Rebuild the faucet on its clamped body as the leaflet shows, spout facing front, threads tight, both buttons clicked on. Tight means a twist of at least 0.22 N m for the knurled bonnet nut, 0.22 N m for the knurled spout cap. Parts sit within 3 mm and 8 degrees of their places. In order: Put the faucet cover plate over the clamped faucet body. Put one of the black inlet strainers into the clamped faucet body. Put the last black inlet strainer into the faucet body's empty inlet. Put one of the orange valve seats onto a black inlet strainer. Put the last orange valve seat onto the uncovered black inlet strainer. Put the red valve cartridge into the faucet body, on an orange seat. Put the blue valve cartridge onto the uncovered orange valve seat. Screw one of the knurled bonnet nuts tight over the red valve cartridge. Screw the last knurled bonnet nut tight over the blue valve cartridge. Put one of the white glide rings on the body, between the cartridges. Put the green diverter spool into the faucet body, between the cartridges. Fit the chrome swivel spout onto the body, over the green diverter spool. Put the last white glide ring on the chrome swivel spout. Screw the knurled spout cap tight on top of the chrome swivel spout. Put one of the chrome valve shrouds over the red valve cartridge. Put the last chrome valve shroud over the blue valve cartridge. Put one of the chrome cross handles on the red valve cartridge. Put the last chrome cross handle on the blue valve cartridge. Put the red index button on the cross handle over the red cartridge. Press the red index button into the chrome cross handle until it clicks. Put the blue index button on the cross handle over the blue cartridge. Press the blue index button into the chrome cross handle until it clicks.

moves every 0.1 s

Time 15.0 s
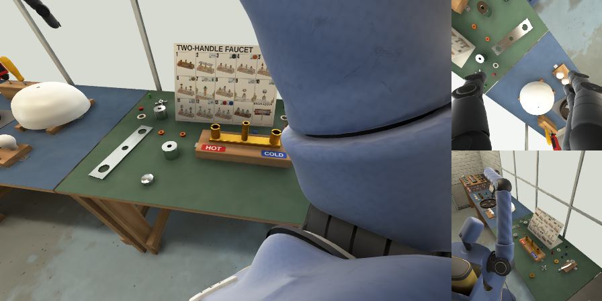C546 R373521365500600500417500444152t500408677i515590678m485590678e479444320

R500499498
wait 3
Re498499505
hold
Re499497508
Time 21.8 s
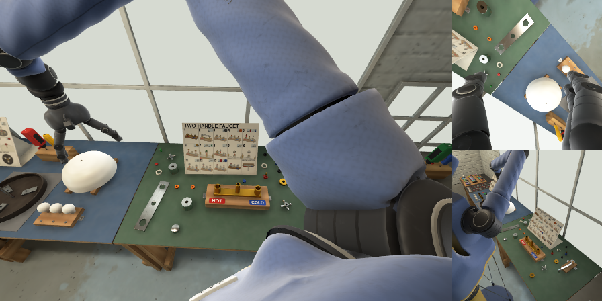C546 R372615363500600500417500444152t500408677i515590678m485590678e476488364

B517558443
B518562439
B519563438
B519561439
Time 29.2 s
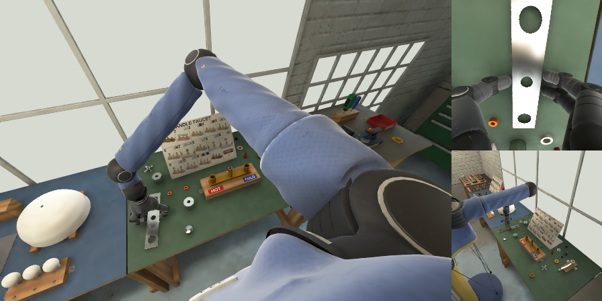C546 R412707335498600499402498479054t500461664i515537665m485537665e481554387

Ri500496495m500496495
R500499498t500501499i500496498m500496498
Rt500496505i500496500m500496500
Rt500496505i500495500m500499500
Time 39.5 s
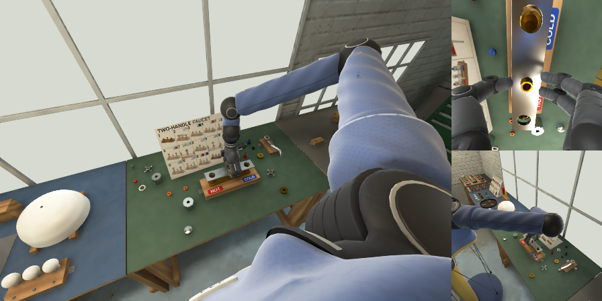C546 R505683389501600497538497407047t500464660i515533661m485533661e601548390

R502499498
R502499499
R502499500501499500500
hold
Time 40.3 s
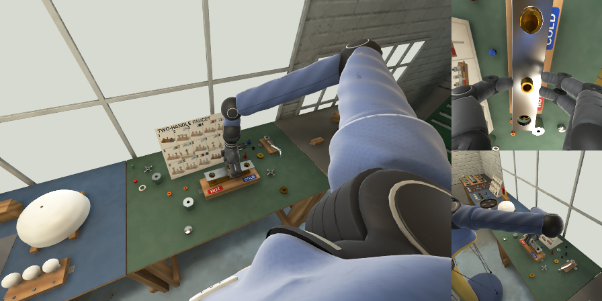C546 R505684389500600497537497407047t500465660i515534661m485534661e601549389

R500500499
R500501498500499500500
R501500498
hold
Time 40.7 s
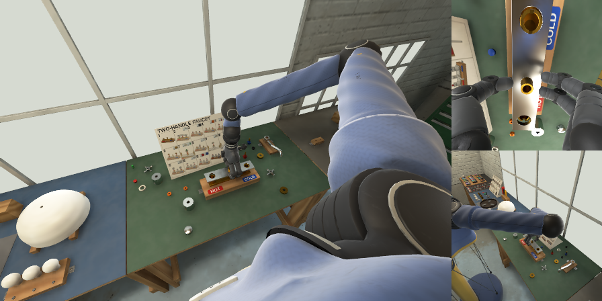C546 R505685389500600497538497407046t500465660i515534661m485534661e601549389

hold
R500501499
R500505499
R500509499
R500512499
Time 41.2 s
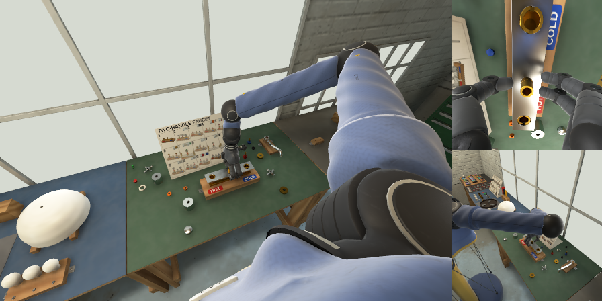C546 R505687389500600497538497407046t500465660i515534661m485534661e600550390

R500513499e500515500
R501512499e501516500
R501509499e501510501
R500506499e501505500
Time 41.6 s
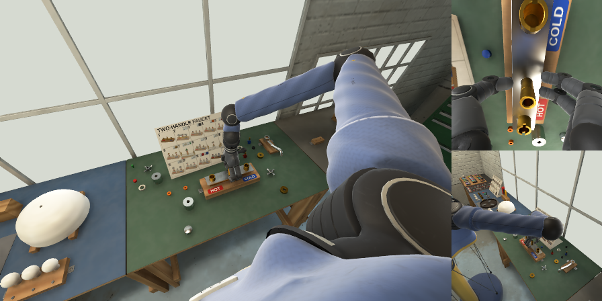C546 R505692389500600497538497407046t500465660i515534661m485534661e600554390

Re502505499
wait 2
R500500498t500504498i500496499m500496499
Rt500500501i500499500m500499500
Rt500499502i500502503m500502503
R500500499t500497505i500503505m500503505
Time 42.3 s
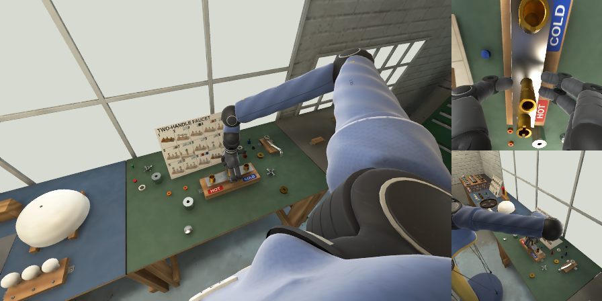C546 R505693389500600497538497407047t500464660i515534661m485534662e600555390

Rt500496507i500502505m500505507
Rt500497506i500502505m500504506
Rt500496504i500503505m500502504
Rt500499501i500503505
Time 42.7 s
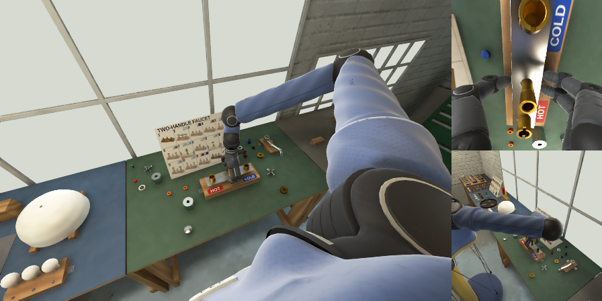C546 R505693389500600497538497407057t500459668i515539668m485540670e600555390

Rt500499501i500501502
hold
R500493498t500499500i500500499m500501500
R500485498
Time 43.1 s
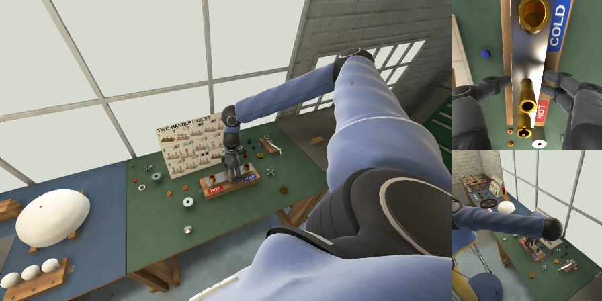C546 R505692389500600497538497407059t500458669i515540670m485540670e600555390

R500481499
R500483498i500501500
R499488498
R499494499
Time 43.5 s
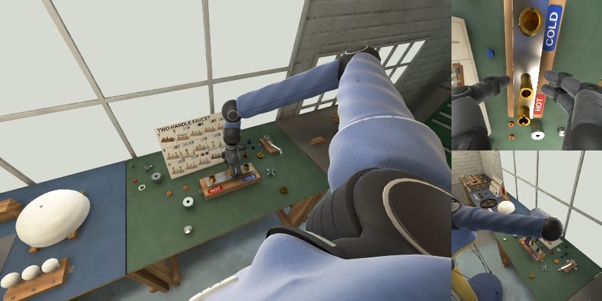C546 R505686389500600497538498407060t500458669i515541670m485540670e602553389

hold
hold
hold
R501488500t500505494i500492490m500493490
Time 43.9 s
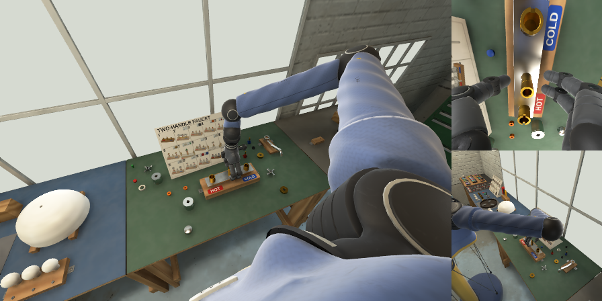C546 R505686389500600497538497407060t500458669i515541670m485540670e602552389

R505478504t500512490i500488490m500489490
R516474515i500489493m500490493e519488490
R528475527i500492498m500492498
R536484537m500494499
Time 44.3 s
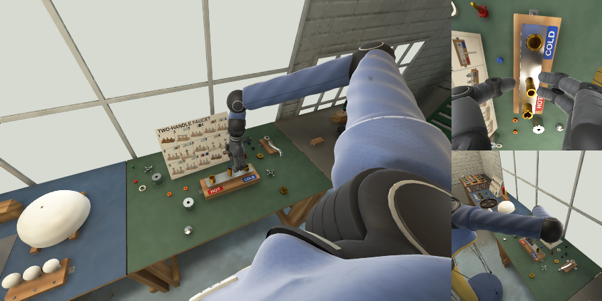C546 R512678396500600497538498407036t500470659i515528660m485528661e611550385

R539495543t500503500
R535501550t500498501
R528505554t500501499i500497499m500497499e504501497
R517508556t500503500i500499500m500499500e490498506
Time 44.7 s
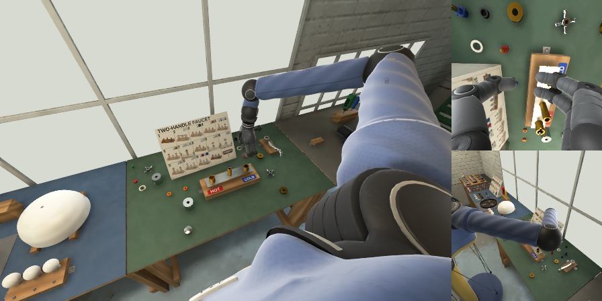C546 R527677418499600496538497407032t500470659i515525660m485524660e618549380

R506510559502500499500t500504499i500498499m500498499
R496513559t500503500i500501500m500501500
R489517557
R483518556503501500500
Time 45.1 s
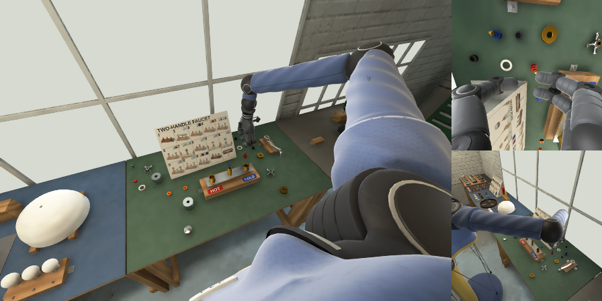C546 R527683444500600496538496407028t500474658i515524660m485524660e606550387

R479518555e450508523
R477518552503500500500
R477517549
R481518539
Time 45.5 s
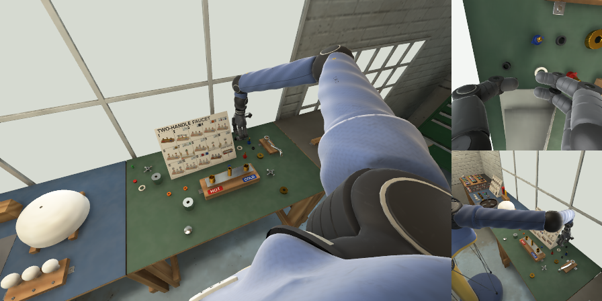C546 R519692468500600498537498407028t500474658i515524660m485524660e584555396

R486517529
R492515516
R495511506
R498506500502500500500
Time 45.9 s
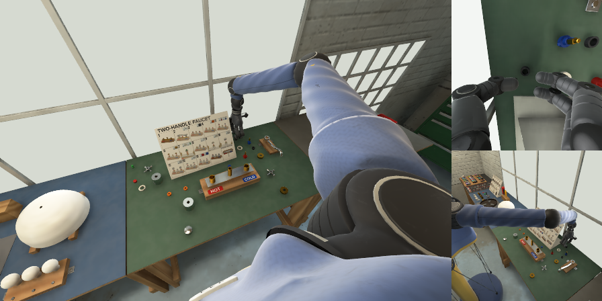C546 R515699476500600498537499407028t500474658i515525660m485524660e573560398

hold
R499498498
hold
hold
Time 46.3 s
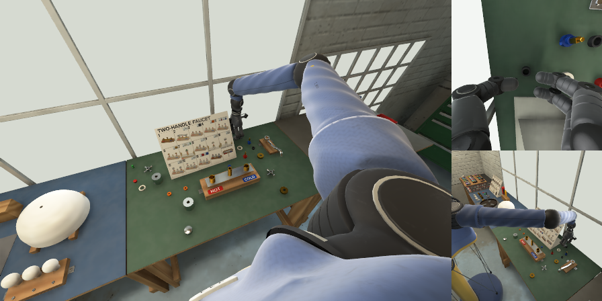C546 R515700477500600500537500407028t500474658i515525660m485524660e573561398

hold
R502506500
R505514503
R504517502
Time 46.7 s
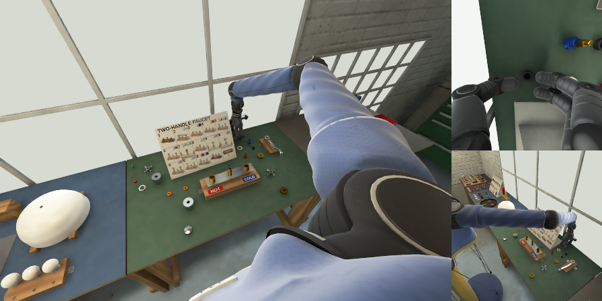C546 R516704478500600500537500407028t500474658i515525660m485524660e572563398

R503516500
R501513500
R500509499
R500504498
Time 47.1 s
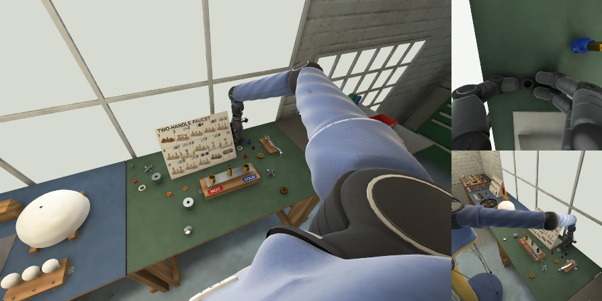C546 R516710478500600500537500407028t500474658i515524659m485524659e570567398

Rt500500501i500500501
hold
Rm500501501
R500500498t500504501i500497501m500497501
R500496498i500496501m500496501
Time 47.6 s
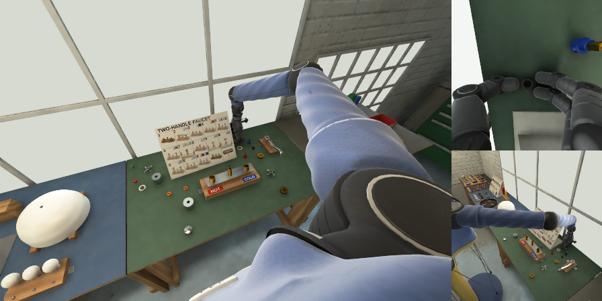C546 R517710478500600500537500407025t500476659i515523660m485523660e570567399

R500491498t500504500m500496500
Rt500504500i500495500m500495500
R500494498i500495500m500495500
Rt500503500i500495500m500495500
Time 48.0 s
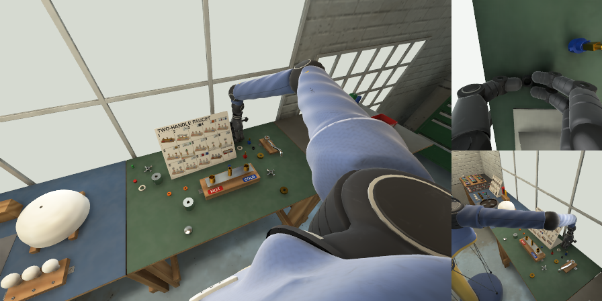C546 R517708478500600500537500407015t500480659i515517660m485517660e571566398

Rt500503500i500495500m500495500
Rt500504500i500495500m500495500
Rt500504500i500495500m500495500
Rt500499500i500500499m500495500
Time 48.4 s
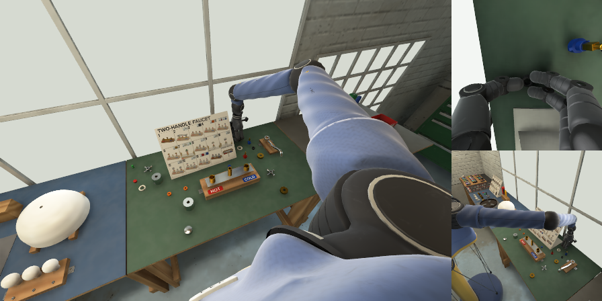C546 R517708478500600500537500407008t500483660i515514661m485512661e571566398

Rt500501499i500498499m500499500
Rt500503498i500497498m500499499
hold
hold
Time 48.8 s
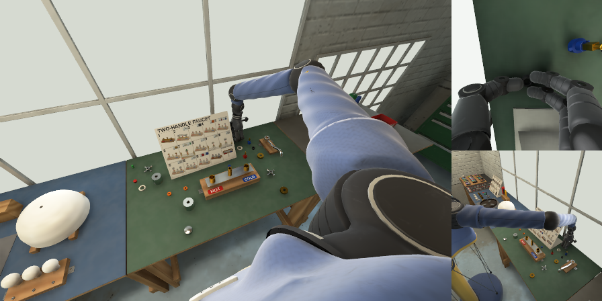C546 R517708478500600500537500407008t500482659i515515661m485511660e571566398

R500497498
R501490495
R504480490i500496499m500499499e509489499
R510471479e525481494
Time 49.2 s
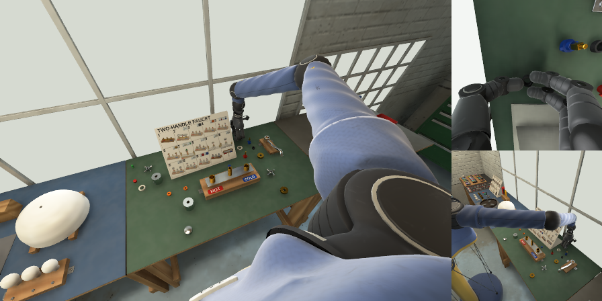C546 R518702475500600500537500407008t500483659i515514661m485511660e575561397

R515466467
R520465458
R521467452t500504498i500496498m500498499
R516470448
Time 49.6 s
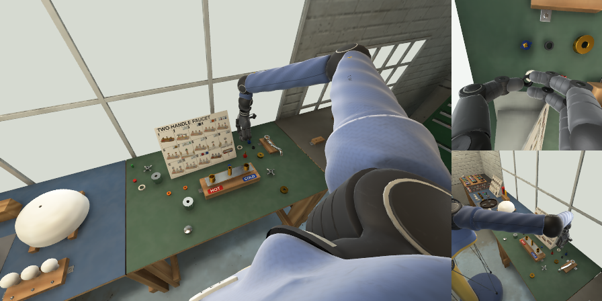C546 R526687457500600501537501407007t500483659i515514661m485511660e596552391

R508473445e537490483
R499476443e528490486
R491479443
R481484443
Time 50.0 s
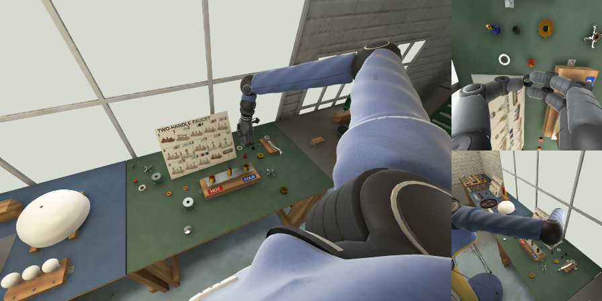C546 R524679433500600501537501407007t500483659i515514661m485511660e611549384

R474488445
R466492448e489498506
R462495451e479497511
R458497453e475500513
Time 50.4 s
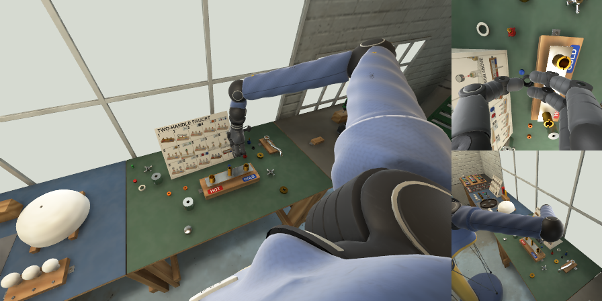C546 R510676411500600501537501407007t500483659i515514661m485511660e608548386

R457498454e468499515
R457499455
R456498456
R458500456
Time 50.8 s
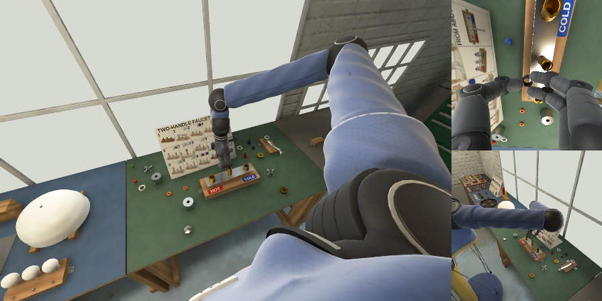C546 R491676392500600500537500407007t500483659i515514661m485511660e592547393

R462500460e461500513
R468503467
R475505474
R486507483
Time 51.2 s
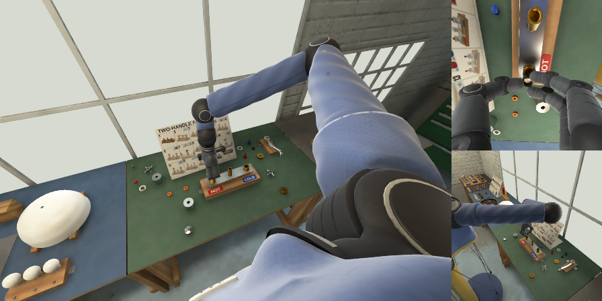C546 R479679379500600500537500407007t500483659i515514661m485511660e576549398

R493507491
hold
R499500498
hold
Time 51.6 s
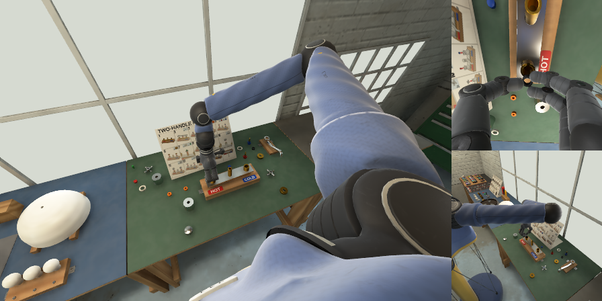C546 R478681378500600500537500407007t500483659i515514661m485511660e574551399

hold
hold
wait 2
R505501501t500503498i500495497
R509504503
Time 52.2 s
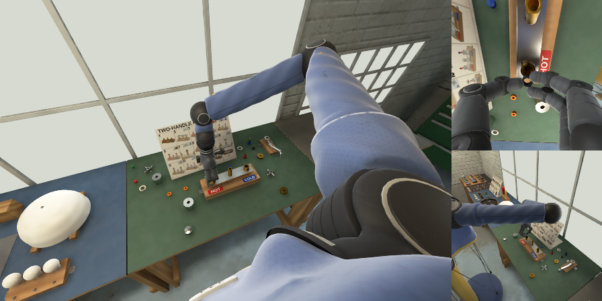C546 R478681378500600500537500407007t500483659i515514661m485511660e575551398

R509504503
R506503502
R503503500
R500503499
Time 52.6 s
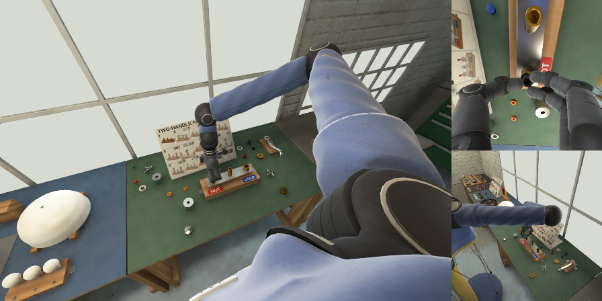C546 R481684380500600500537500407007t500483659i515514661m485511660e577553398

R499503498
R500504498
R500505498
R501506499
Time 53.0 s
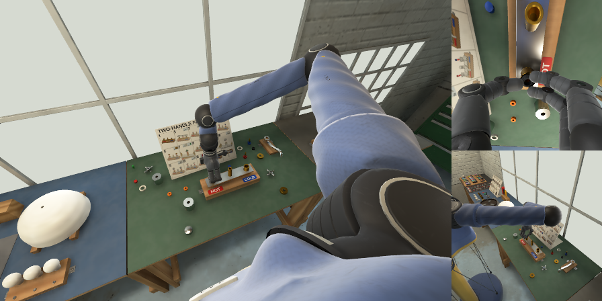C546 R481685380500600500537500407008t500483658i515514661m485512660e577554398

hold
R500501500
hold
hold
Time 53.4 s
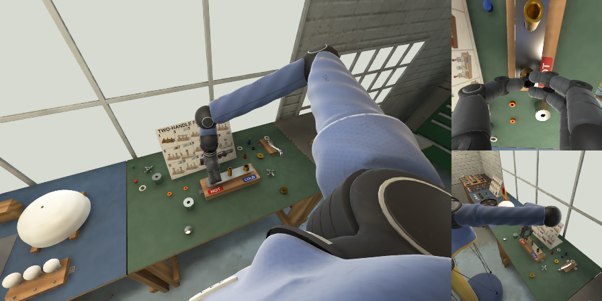C546 R481687380500600500537500407008t500483658i515513660m485513660e577554398

Rt500502500i500497499m500497499
Rt500501500i500499500m500499500
Rt500499500i500501500m500501500
Rt500497500i500502500m500502500
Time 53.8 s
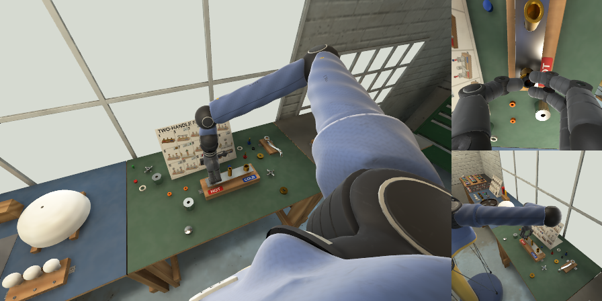C546 R481686380500600500537500407008t500483659i515514660m485514660e577554398

Rt500496500i500504500m500504500
Rt500495500i500505500m500505500
Rt500494500i500508500m500508500
Ri500508500m500508500
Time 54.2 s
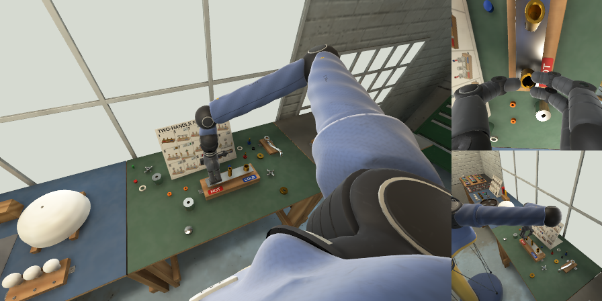C546 R481687380500600500537500407018t500477658i515518660m485518660e577554398

Rt500499500i500507500m500507500
Rt500501500i500505501
R500499499i500500501m500502501
Ri500498500m500498500
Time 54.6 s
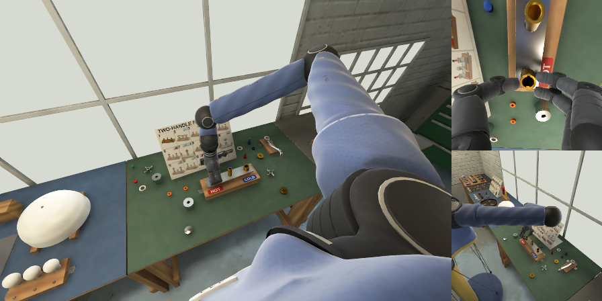C546 R481687380500600500537500407026t500476658i515525660m485525660e577554398

Ri500497500m500497500
hold
Rm500498500
R500497499t500497500i500502500m500501500
R501490500m500502500
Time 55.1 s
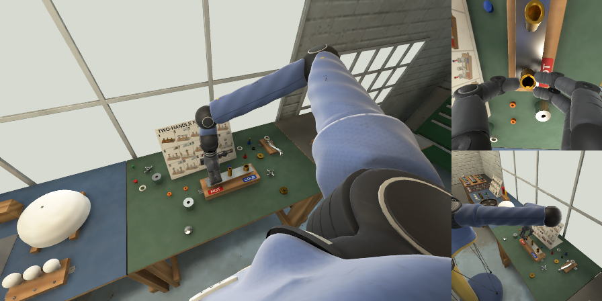C546 R481687380500600500537500407024t500476658i515522660m485523660e577554398

R503481504500501500500
R511475514500505500500e520486494
R519475526500508500500
R527482537500511500500
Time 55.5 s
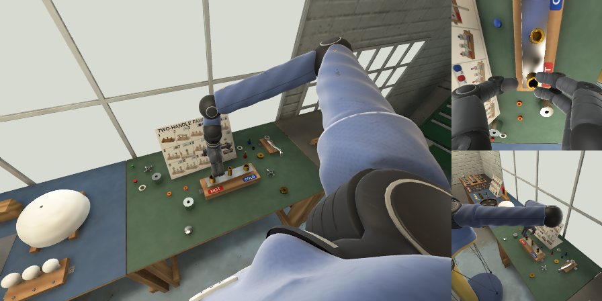C546 R486677387499600500531500405028t500474658i515524660m485525660e585548396

R532491544500513500500
R533497547500513500500e532500488
R533498547501513499500e524500490
R533499547501513499500e521500491
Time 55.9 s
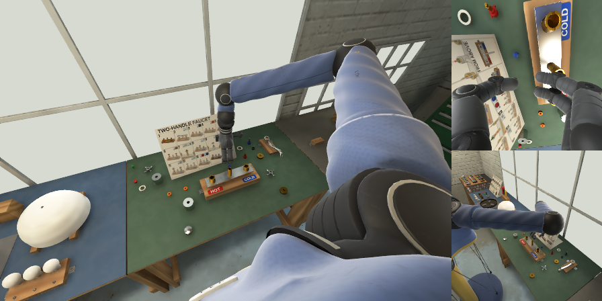C546 R500676407500600499512500401028t500474658i515524660m485525660e599549390

R533500546501514500500
R534500546501514500500
R535503545501513500500
R535505545501513500500e508504495
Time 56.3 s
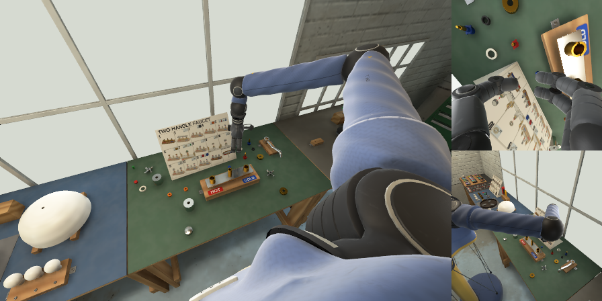C546 R515678428499600499491499400028t500474658i515524660m485525660e607551386

R535508544501513499500e504503498
R535513541501513499500e502508499
R536520537501513500500e502510499
R534528529501511500500
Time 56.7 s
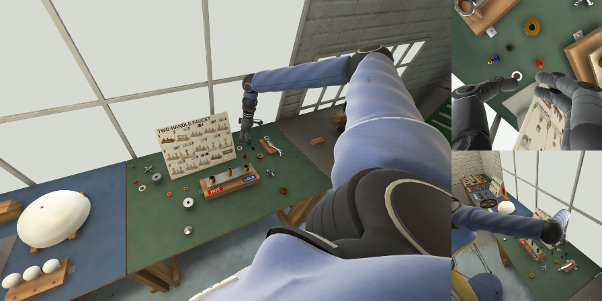C546 R531683447499600499471499404028t500474658i515524660m485525660e609552385

R530532522501509499500
R522531514501506499500
R514526509502504500500
R507518504
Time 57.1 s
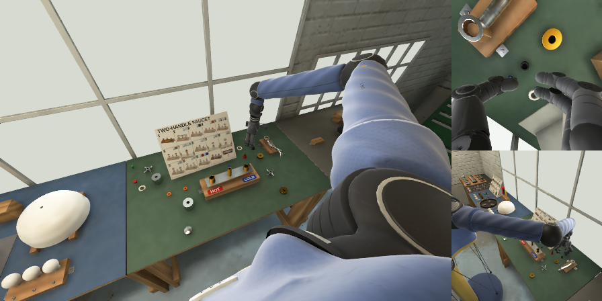C546 R541697455500600499462499408028t500474658i515524660m485525660e608558386

R503511500501501500500
R500504498
R500501498
hold
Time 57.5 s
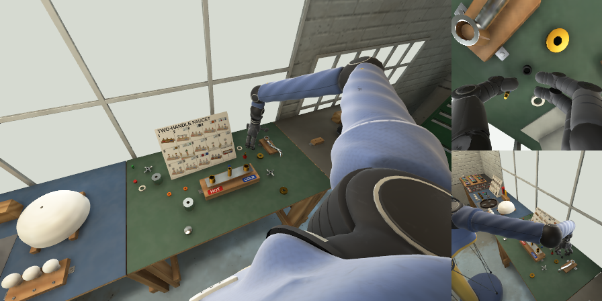C546 R542701456500600500461500408028t500474658i515524660m485525660e608559386

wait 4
R499497498
hold
hold
R500498499
hold
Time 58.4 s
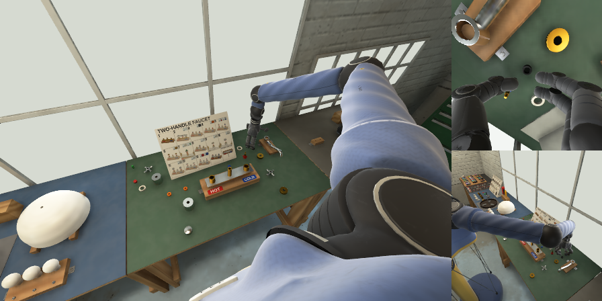C546 R542700456500600500461500408028t500474658i515524660m485525660e608559386

R501499498
R505507496
R509515495
R507517496
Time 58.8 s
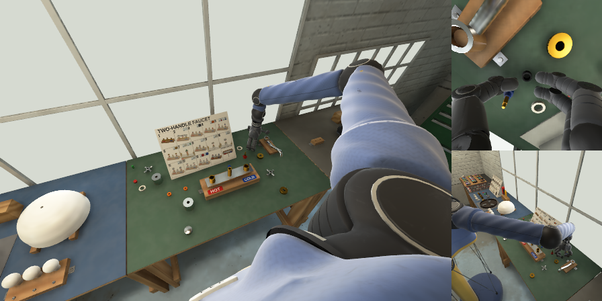C546 R545705455500600500461500408028t500474658i515524660m485525660e608561386

R503513498e493505503
R501506498
hold
hold
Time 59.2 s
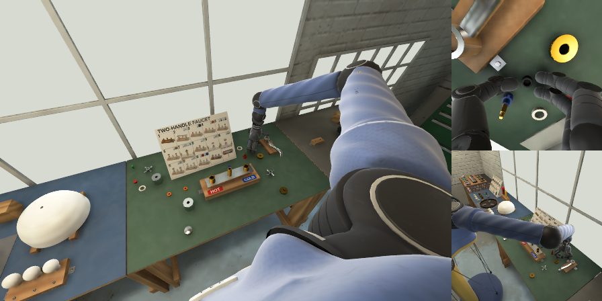C546 R545709454500600500461500408028t500474658i515524660m485525660e607562386

hold
Rt500505500i500496500m500496500
Rt500506500i500495500m500495500
Ri500495500m500495500
